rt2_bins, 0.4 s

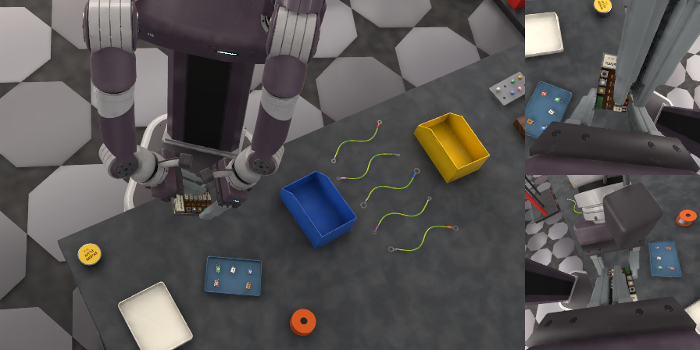R 400 70 155, -25 66 -71, 94 34 -1, 9. L 403 92 97, 17 -47 -87, -94 -34 0, 54. Camera 1086 168 1526, -48 2 -88, -18 98 12

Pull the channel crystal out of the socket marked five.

0 143 89 134 128 128 128 255 126 126 116 140 137 161 135
